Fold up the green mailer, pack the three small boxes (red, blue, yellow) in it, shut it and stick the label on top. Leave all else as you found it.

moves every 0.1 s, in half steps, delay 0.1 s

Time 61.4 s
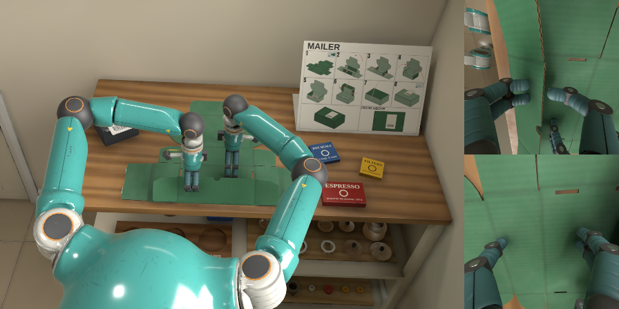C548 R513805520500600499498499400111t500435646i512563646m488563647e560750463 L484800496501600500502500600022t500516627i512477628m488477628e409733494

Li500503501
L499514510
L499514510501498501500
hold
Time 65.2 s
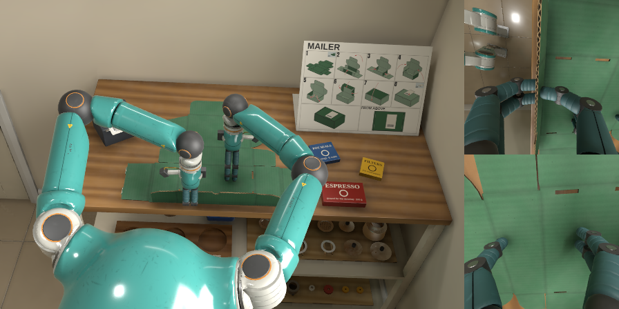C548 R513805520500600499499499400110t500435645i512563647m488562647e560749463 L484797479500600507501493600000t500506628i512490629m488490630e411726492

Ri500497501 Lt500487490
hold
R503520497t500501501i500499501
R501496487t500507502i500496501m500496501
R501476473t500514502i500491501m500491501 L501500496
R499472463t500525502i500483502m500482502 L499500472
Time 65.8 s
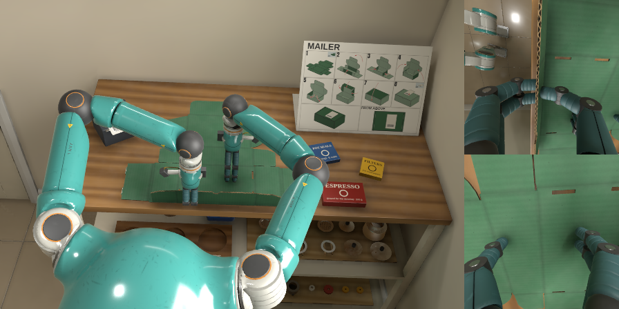C548 R513803517500600499498499400102t500441647i512559648m488560648e562748462 L484797479500600507501493600000t500505628i512490629m488490630e411726492

R499484458t500523500i500483501m500483501 L500500448
R499496455t500493498i500502498m500502498 L500500439500502500500
R499498455t500490499i500503499m500503499 L500502439
R498498456t500500499i500496499m500496499 L499502441e521486495
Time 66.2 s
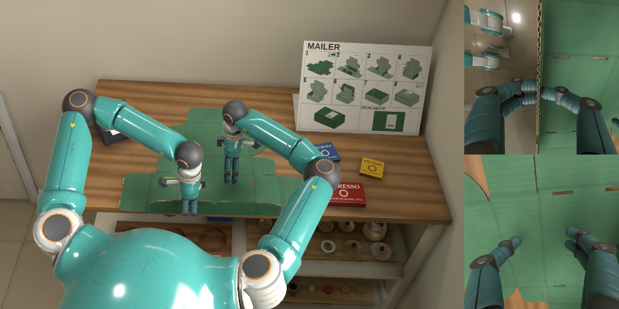C548 R512801507500600501498501400085t500449647i512551648m488551647e568747459 L483797467500600508502492600000t500505628i512490629m488491630e415724492

R498498456t500499499i500500499m500500499 L497500445e522486494
R498498456t500502499i500499499m500498499 L499502466e514492497
R498498456t500499499i500502499
R498498456
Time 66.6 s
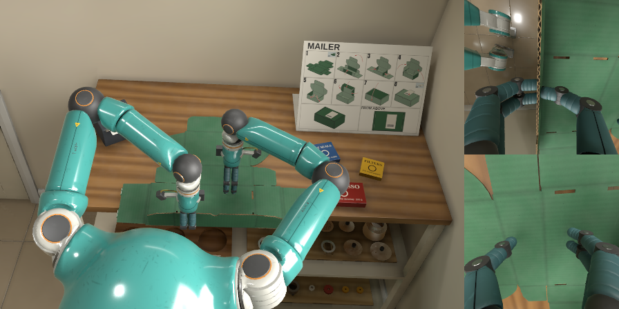C548 R512800498500600501498501400082t500450646i512549647m488549647e573746455 L483797459500600508502492600000t500505628i512490629m488491630e419722490

R496498455t500503500i500497500m500497500
R496498455t500503500i500496500m500496500
R499500455t500510500i500491500m500491500
R499500455497502500500t500503499i500496499m500496499
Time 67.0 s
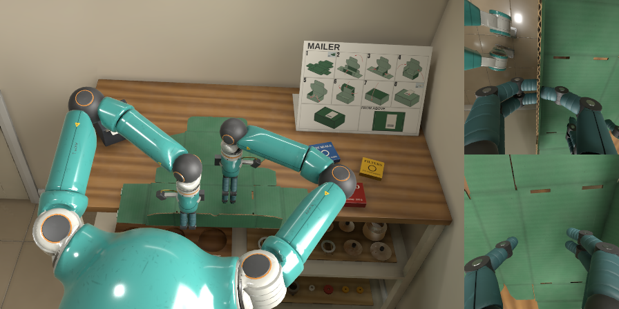C548 R511800488500600501498501400074t500454646i512545647m488545647e576746453 L483797459500600507502493600000t500505628i512490629m488491630e419722490

R499498460
R500498477t500498499
hold
hold
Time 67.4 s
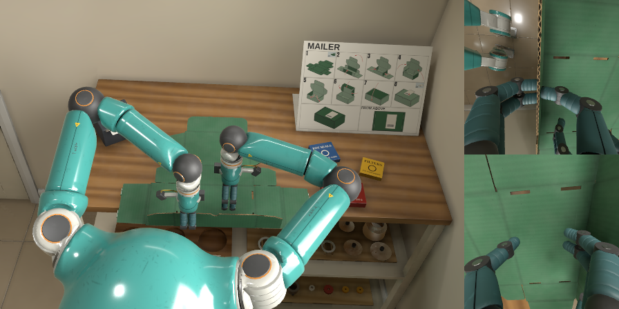C548 R511799483500600500497500400070t500456645i512543646m488543646e578745451 L483797460500600507502493600000t500505628i512490629m488491630e418722491

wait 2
Lt500490493i500507497m500509495
Lt500497498i500502499m500503499
Lt500501500i500499500m500499500
Lt500503500i500498500m500498500
Lt500504500i500497500m500497500
Lt500506500i500495500m500495500
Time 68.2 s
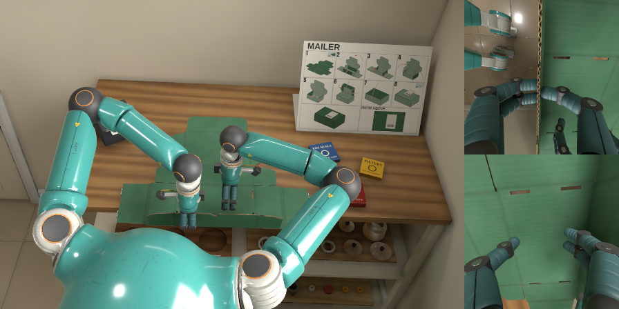C548 R511799483500600500497500400070t500456645i512543646m488543646e578745451 L483797459500600507502493600003t500508628i512488629m488489630e418722491

Lt500509501i500493501m500493500
Lt500508501i500494501
hold
Li500500501
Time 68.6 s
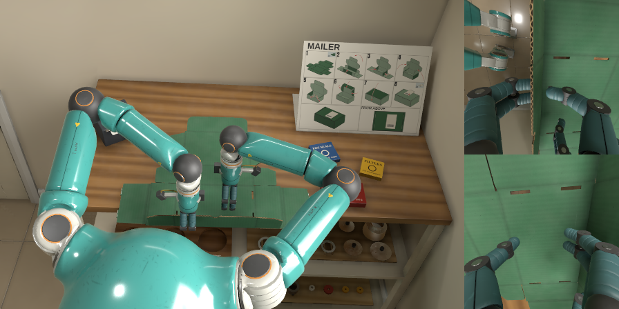C548 R511799483500600500497500400070t500456645i512543646m488543646e578745451 L483797460500600507502493600018t500517629i512482630m488482630e418722491

L500490500t500504500i500499500m500497500
L500450500i500499500
L499414507t500505501i500497500m500496501
L492414531497500500500i500497500m500498501
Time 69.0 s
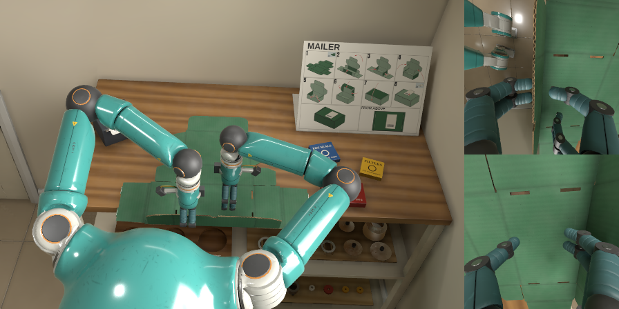C548 R511799483500600500497500400070t500456645i512543646m488543646e578745451 L483787460500600507502493600024t500520629i512480631m488479630e416718489

R491502497 L486432558494500500500t500504500i500496500m500498500
R463508489500498500500 L478454584494500500500
R443512481500496500500 L474470597494500500500t500503500i500497500m500498500
R459520480 L472478601493500502500m500498500
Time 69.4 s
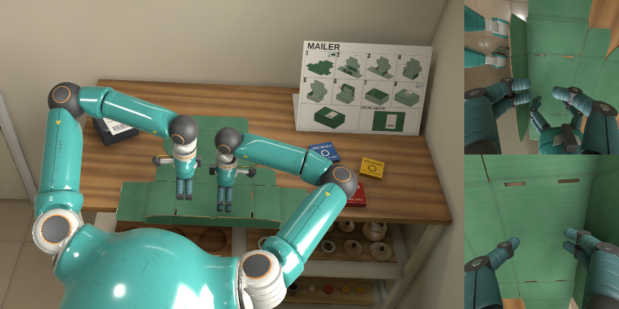C548 R504801481500600500499500400070t500456645i512543646m488543646e574746455 L479776476500600503502497600030t500524629i512477631m488478631e405718489

R483526483 L472478601493500502500t500502500i500498500m500497500e467508499
R497526486506500500500 L475478598494500500500t500502500e476506499
R500518486514500500500 L475474601494498500500t500503500i500498500m500497500
R501508490524500501500 L472478601494498500500
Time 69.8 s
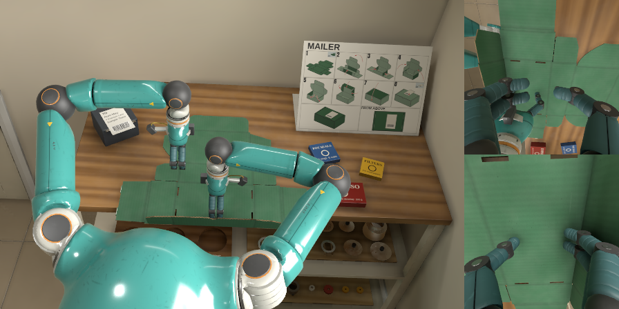C548 R502805478500600505499505400070t500455644i512542645m488542645e573748455 L474771498500600497502503600035t500526629i512475631m488475631e399721489

R501508490530500501500 L474478600494500500500t500503500i500497500m500497500
R501508490531500499500t500502499m500502500e511492491 L474478600494500500500i500498500m500498500
R501508493531500499500m500503500 L474478602496500502500t500502500i500497500m500497500
R501508493533500501500i500503500 L475486604496500502500m500498500
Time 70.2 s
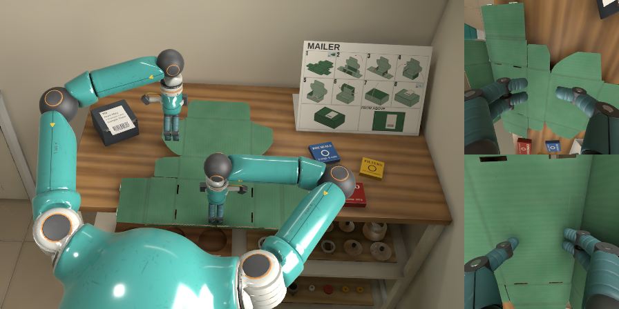C548 R502804476501596528499528404070t500455644i512541645m488541645e575746453 L468766520500600491501509600040t500529629i512472631m488472631e403723491

R501508493530500501500t500503500 L480500602494500500500t500502500i500497500m500497500
R501508496518500501500i500503501m500503501 L486532592494498500500t500502500m500498500
Ri500504501 L493552574496498502500
Rt500502501m500503501 L498538542499500501500
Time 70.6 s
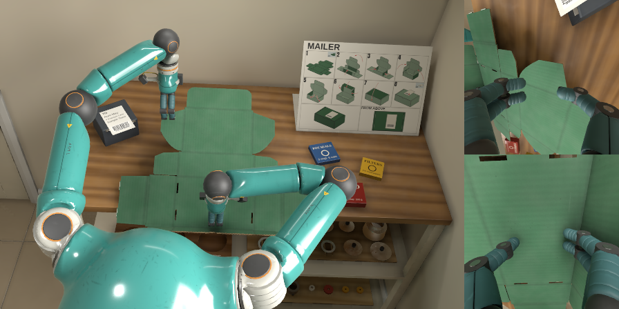C548 R502804476500591541499541409069t500456644i512542645m488542645e576747453 L465771539500599486500514599045t500531629i512470631m488470631e415728493

Rt500502501i500504501 L502514516
Ri500504501m500503500
Rm500504500
Ri500505501 L501506501
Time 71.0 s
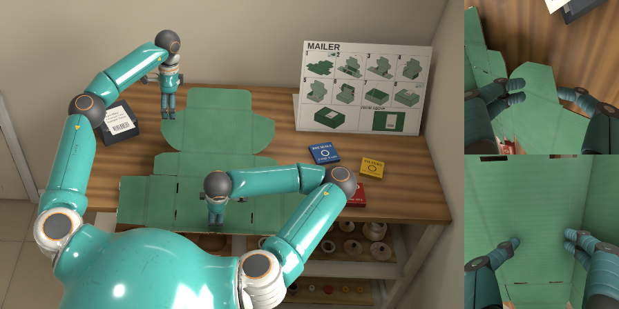C548 R502804476500591541500541409069t500456644i512542645m488543645e576747453 L465773541500599486501514599045t500531629i512469631m488469631e416729493

L503528508500502500500
L504550510
Ri500506501m500501500 L503552497500502500500
Rm500500501 L501540482500502500500
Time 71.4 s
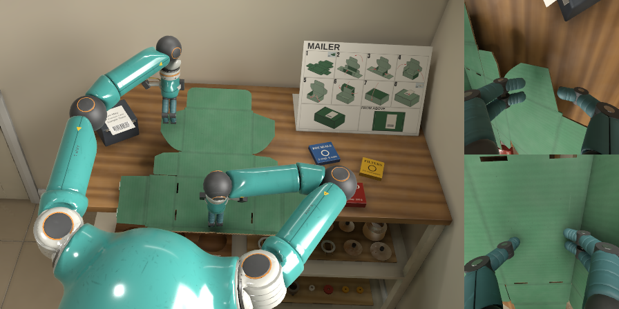C548 R502804476500591541500541409070t500456644i512542645m488545645e576746453 L466781541500599486502514599045t500531629i512469631m488469631e415733494

L501528470
R500510503497500500500m500499500 L501520465
R500512506483502500500i500506501 L499504469503500500500
R499514510469502501500i500506501m500498500 L499488475508500500500
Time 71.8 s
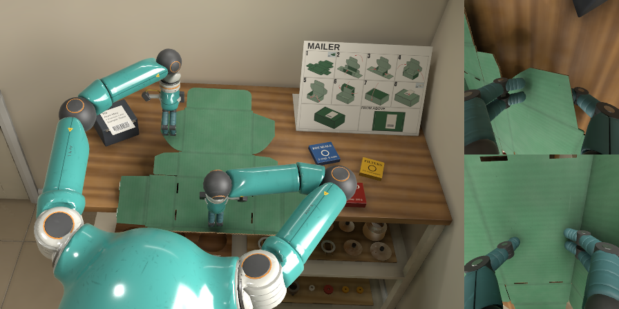C548 R502804476500593536499536407071t500456644i512542645m488545645e576746453 L465785534500599487502513599045t500532629i512469631m488469631e408734495

R499516513463502501500t500502499 L501480476508500500500
R497518511460502501500i500506501m500498500 L501482476508500500500
R497520511460502501500t500501500m500498500 L501482476508500500500
R497522509465502502500m500498500 L499476472506500500500t500498500
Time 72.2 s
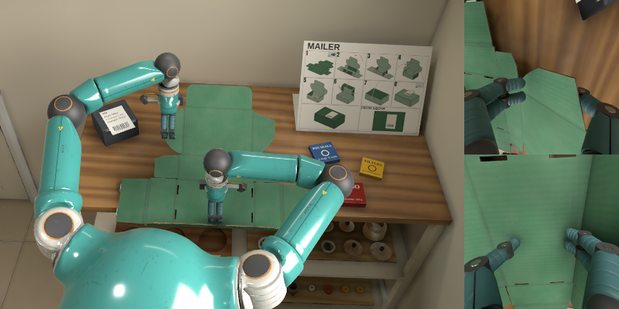C548 R501804478501599510498510401070t500457643i512545646m488544645e573747455 L465781529500600495502505600047t500533630i512469631m488469631e402731493

R496520504477502503500t500500501 L502460452e476470485
R497520500t500499501i500503500e496506504 L500444431e476458482
R497518497496500502500i500502500 L500442417497500500500t500498499
Rt500498501i500501500 L499450411
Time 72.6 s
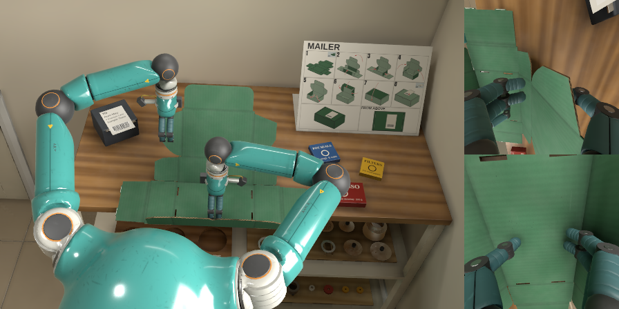C548 R501805478500600501497501400069t500458643i512546645m488543645e572747456 L465771515500600495502505600046t500532630i512469631m488469631e396723490

L499464408494502500500
Rt500498501i500500501 L501472404493502499500
L501482401492500500500t500498499
Rt500497501i500500501 L498490418492500500500
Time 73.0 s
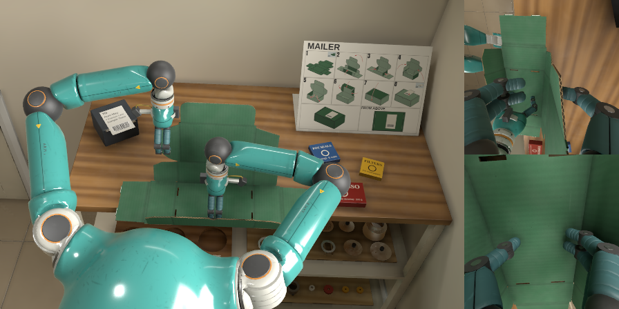C548 R501805478500600501497501400070t500457644i512545645m488542645e572747456 L465764494500600492503508600046t500532630i512469631m488469631e391719487

Rt500497501i500499501 L500500492497500500500
R497518500t500497501 L500508564503500500500t500498499
Rt500497501 L501518595504500501500t500498499e516512510
Ri500499501 L501524595504500501500e520512511
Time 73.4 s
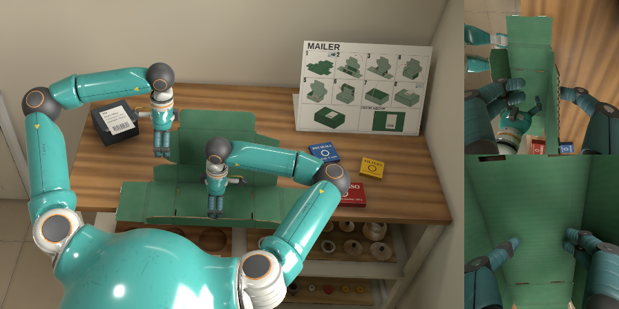C548 R501805478500600500497500400070t500457644i512544645m488542645e572747456 L465765501500600492503508600045t500531629i512469631m488469631e393721488

Rt500497501m500501500 L501532592506500500500
L501540589
Rt500497501i500498501m500502501 L499548582503500500500t500500501
L499552574504500501500
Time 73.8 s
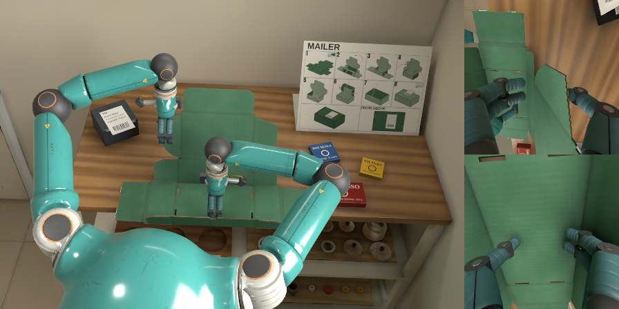C548 R501805478500600500497500400070t500456644i512544645m488542645e572747456 L465773519500600494502506600044t500530629i512469631m488469631e398726491

Rm500503501 L500554566
L500552558t500501500
Ri500498502 L498534534503500500500
Ri500497502
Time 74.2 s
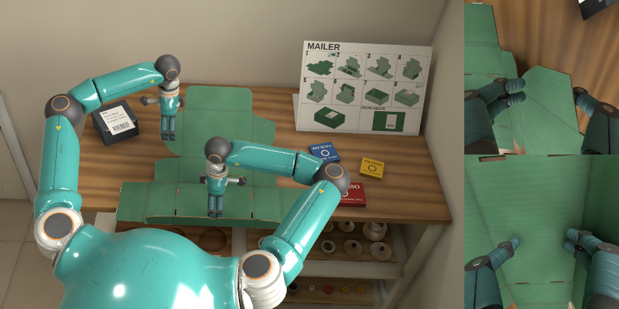C548 R501805478500600500497500400069t500457645i512544645m488542645e572747456 L465783530500600496502504600045t500531630i512469631m488469631e402731493

Rm500504501 L500500503
Rt500496500
Ri500497501
R504514501m500503500
R527494504
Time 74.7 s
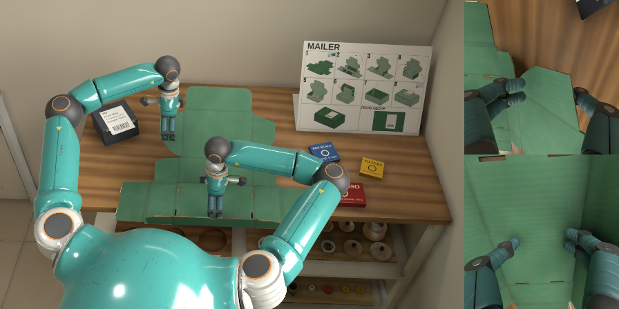C548 R501805478500600500497500400070t500456645i512544646m488543646e572747456 L465783530500600497502503600045t500531629i512469631m488469631e402731493

R555474509t500497500i500497501
R582472512t500501500i500499500m500499500
R598486511t500502500i500501499
R603496510t500503500
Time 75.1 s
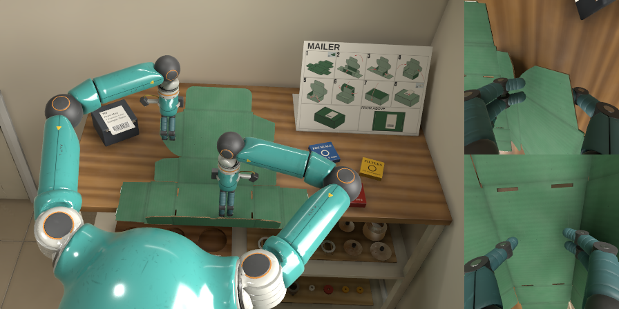C548 R514801479500600500497500400073t500453645i512541646m488545646e584745446 L465783531500600497502503600045t500532629i512469631m488469631e402731493

R604498513
R604498513
R604498513i500501500
R602498512501500499500e534490441
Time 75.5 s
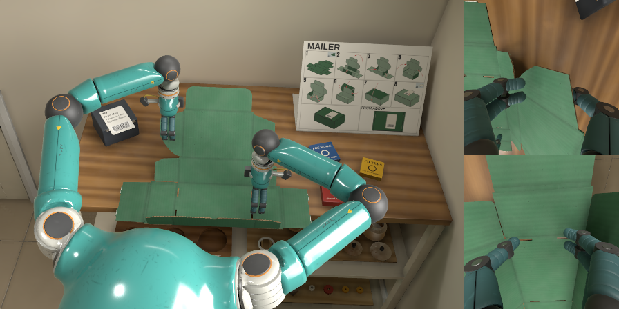C548 R537800482499600500497500400070t500456645i512542645m488544646e595744432 L465783531500600497502503600045t500532629i512469631m488469631e402731493

R596502512e527490448
R575516508e518498464
R548532505e511508480
R523540502e505512491
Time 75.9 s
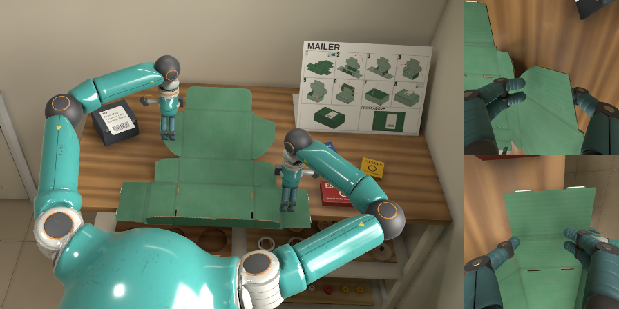C548 R555802483500600500497500400071t500456645i512543646m488544646e599744423 L465783531500600497502503600045t500532629i512469631m488469631e402731493

R507536501e503510497 L500494492
R503530500m500499500 L499466463
Rm500498501 L501440432497500500500
R501530499 L501436415e471458481
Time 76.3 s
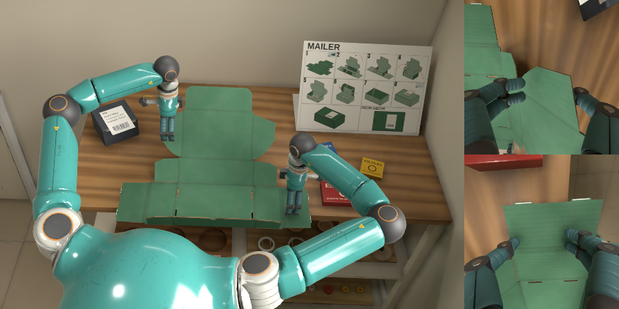C548 R557805484500600500497500400071t500456644i512544644m488545645e599744423 L465777525500600497502503600046t500532629i512469631m488469631e398727492

Rm500497501 L502442408494500500500e473460479
Rt500500499 L502454402
Ri500499502m500496501 L501468398494500500500
Ri500499502 L502480394492500500500
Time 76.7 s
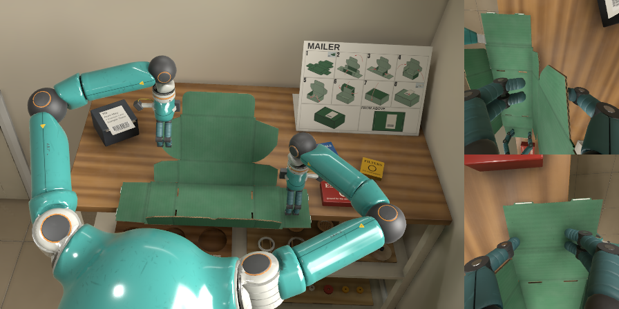C548 R557805484500600499498499400071t500456644i512543644m488545645e599744423 L464766504500600495502505600046t500532630i512469631m488469631e392720487

L502492394489500500500
Rm500496501 L502504394484500502500
Rt500500501 L502516394480500500500e491494495
Rm500495501 L502532397480500500500e491500497
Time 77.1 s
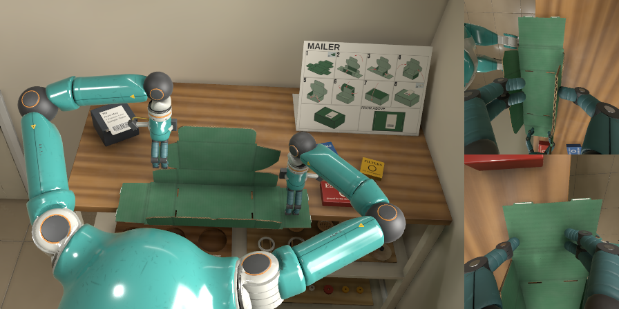C548 R557805484500600499498499400071t500456643i512543644m488544645e599744423 L464765480499599486502514599046t500532630i512469631m488469631e390718486

Ri500499503m500495502 L501544404480500500500t500498500e497510503
L501550421483500500500
Rt500501501m500495502 L502548441486500500500
Rm500495501 L503546453487500499500
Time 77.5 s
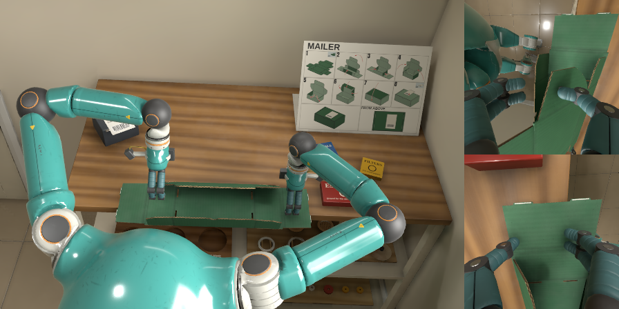C548 R557805484500600499498499400071t500455644i512543645m488544645e599744424 L463774460499597475502525597045t500531630i512469631m488469631e390721487

Rm500494501 L502538463490500499500
L502522483494500500500
hold
hold
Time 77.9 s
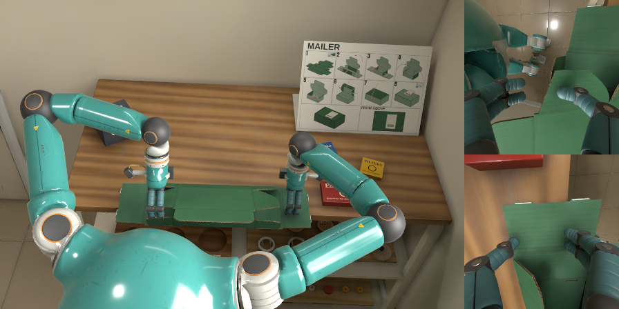C548 R557805484500600499498499400071t500456644i512543645m488544646e599744424 L463780454499595469502531595045t500531629i512469631m488469631e390724488

hold
hold
Rm500493501
Rm500493500 Lt500501500
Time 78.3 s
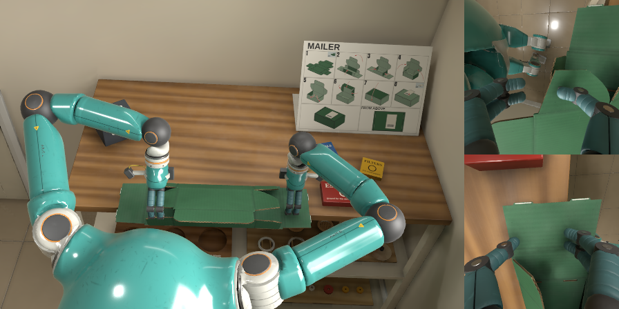C548 R557805484500600499498499400071t500456644i512543645m488544646e599744424 L463780454500595469502531595045t500531629i512469631m488469631e390724488

hold
hold
Rt500502500m500493500
Ri500500501m500493500
L501502501
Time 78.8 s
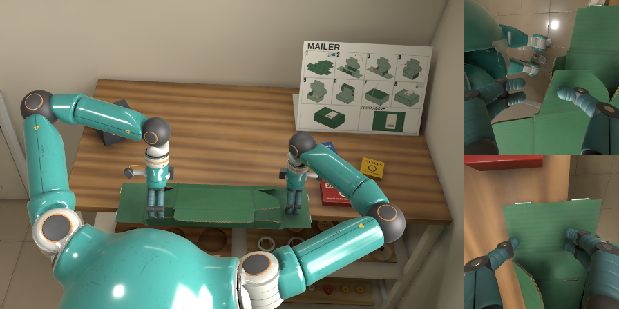C548 R557805484500600499498499400070t500456644i512543645m488543645e599744424 L463780454500595469502531595045t500531629i512469631m488469631e390724488

hold
hold
hold
Ri500500502 L503494511501500501500t500501501
L504468540507500501500
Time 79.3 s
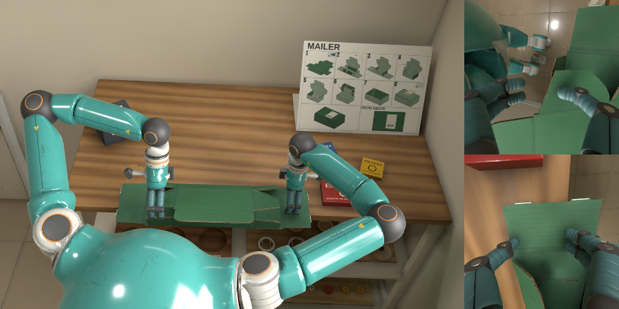C548 R557805484500600499498499400070t500456644i512543645m488543645e599744423 L463780454499595469502531595045t500531629i512469631m488469631e390723488

L503444569513500501500
L502440588514500500500
L503448595517500500500e498480490
L504462600518500501500e503484494
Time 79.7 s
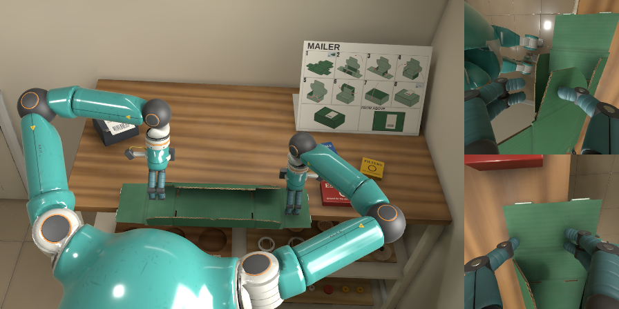C548 R557805484500600499498499400070t500456644i512543645m488543645e599744423 L464769469500598478502522598046t500532630i512469631m488469631e389719486

L504472606518500501500e508492500
L504488609516500501500e511502505
Rt500502500 L502502610513500501500e514508508
L502514605510500501500t500499500
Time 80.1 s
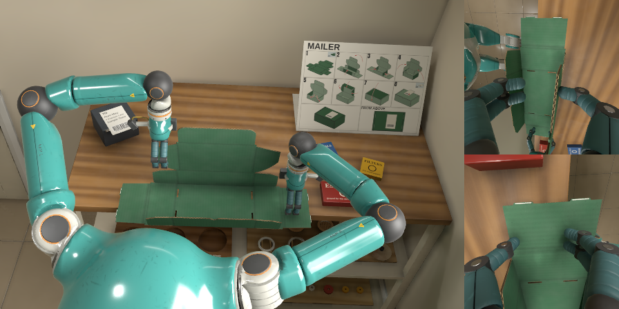C548 R557805484500600499498499400070t500456644i512543645m488543645e599744423 L464764491500599490502510599046t500532630i512469631m488469631e391719487

Rm500494501 L505524596507500501500
L505532588506500500500
L503536581
L503538575503502500500
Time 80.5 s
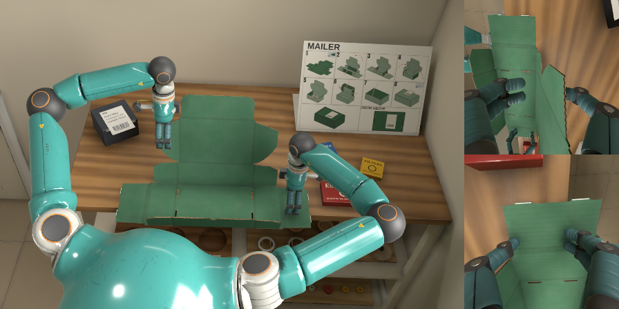C548 R557805484500600499498499400070t500456644i512543645m488543645e599744423 L465768511500600494502506600046t500532630i512469631m488469631e395724490

L503534566
L502522541503500500500
hold
L503502503
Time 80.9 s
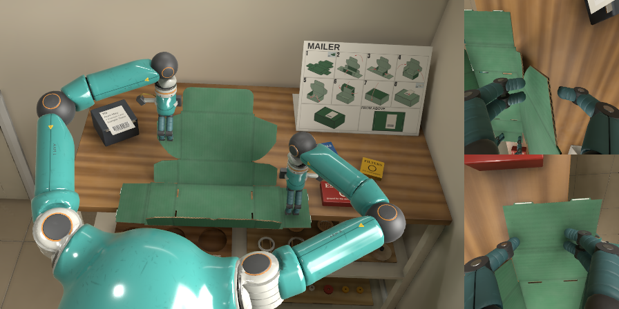C548 R557805484500600499498499400070t500456644i512543645m488543645e599744423 L465774522500600495503505600045t500532630i512469631m488469631e398727491

hold
Rt500502501
hold
Ri500500502 L503502503
Rt500502500 L504502504
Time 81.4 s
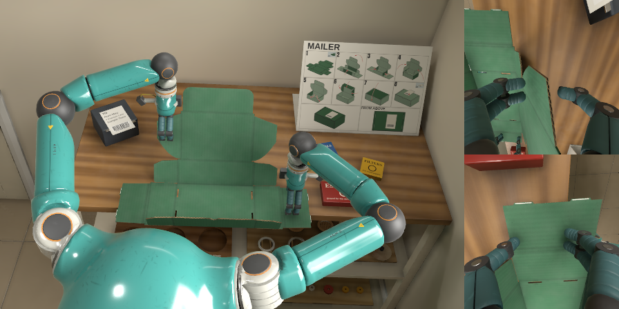C548 R557805484500600499498499400070t500456645i512543645m488543645e599744423 L465774522500600496503504600045t500532630i512469631m488469631e398727491

hold
hold
R503524500 L503498503
R503492500 L503480508
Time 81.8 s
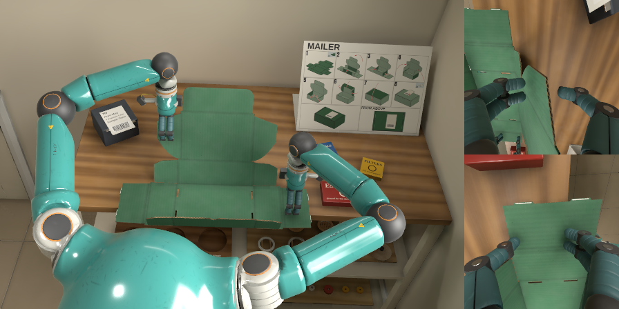C548 R557805484500600499498499400070t500456644i512543645m488543645e599744423 L465774522500600496503504600045t500532630i512469631m488469631e398727491

R501452499 L502458513
R500418500t500500499m500500499 L500446497500498500500
R499406499t500499500i500500499m500504499 L498446473
R499406499m500505499 L498452453
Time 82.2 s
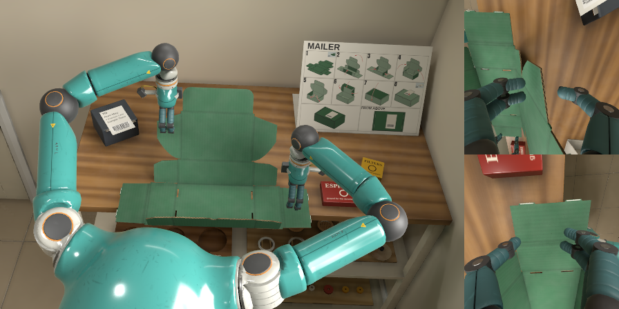C548 R557793484500600500497500400066t500457644i512543647m488538646e599740422 L465765522500600495502505600045t500532630i512469631m488469631e400722490

R500414500t500499500m500504500 L499460446e484472485
R500448500i500500499 L499476463
R499482499 L501494487499500501500
R499500501
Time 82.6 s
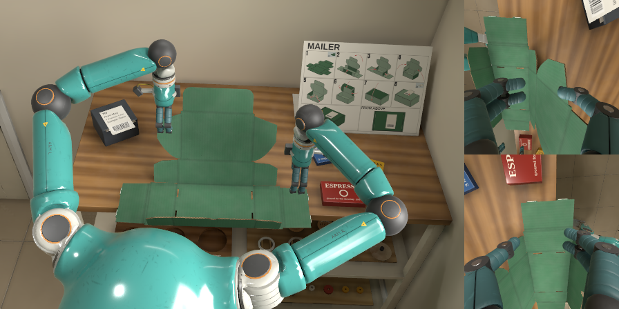C548 R557779483500600500497500400069t500456644i512543646m488542645e597736423 L465758513500600496502504600045t500532630i512469631m488469631e397718488

hold
R500502500
hold
L499500499
L497500497
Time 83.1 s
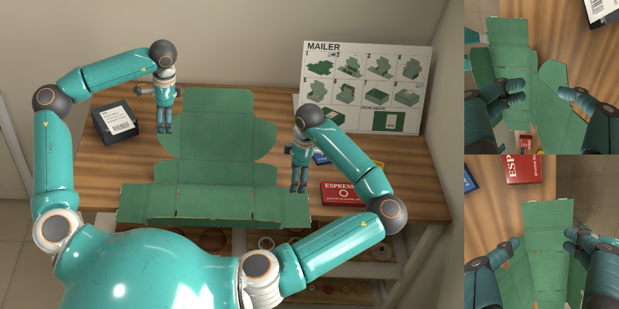C548 R557779484500600500497500400069t500456644i512543645m488543645e597736423 L465758513500600495502505600045t500532630i512469631m488469631e398718488

hold
hold
hold
B496501500
B484502500
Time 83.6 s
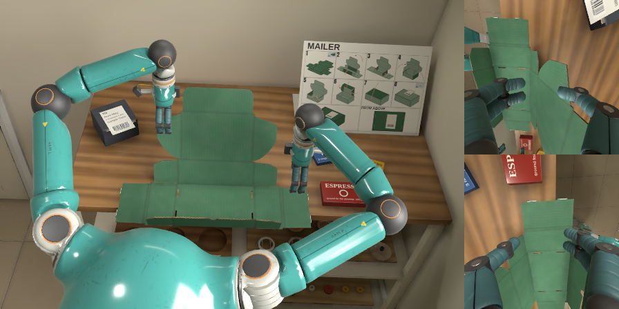C548 R557779484500600500497500400069t500456644i512543645m488543645e597736423 L465758513500600495502505600045t500532630i512469631m488469631e397718488

B469504500
B455505499
B448505499
B448505499
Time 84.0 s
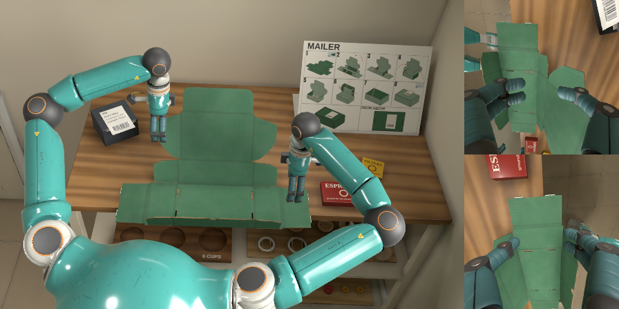C548 R552779470500600500497500400069t500456644i512543645m488543645e592737406 L460758499500600495502505600045t500532630i512469631m488469631e392718471

B457505499
B470504499
B486502500
hold
